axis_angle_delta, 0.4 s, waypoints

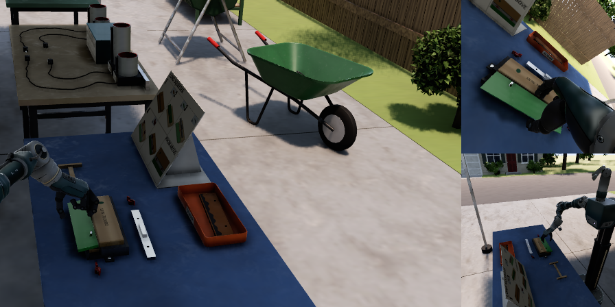R 423 -182 69, 4 0 -100, 100 -1 4, 58, tips 15 10 125, 24 83 125, 6 83 125, -10 40 66, -22 39 59. Base. Camera 266 -1697 999, 34 84 -43, 94 -33 8

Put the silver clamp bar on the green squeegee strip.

position: 7.0 -2.0 1.9; rotation: -0.07 -1.00 -0.01 7.3; gripper: 3.0; thumb: 0.0 1.6 0.0; index: 0.0 -1.3 0.0; middle: 0.0 -1.3 0.0; ring: 0.0 0.0 0.1; little: 0.0 0.0 0.0
base: 0.0 0.0 0.0
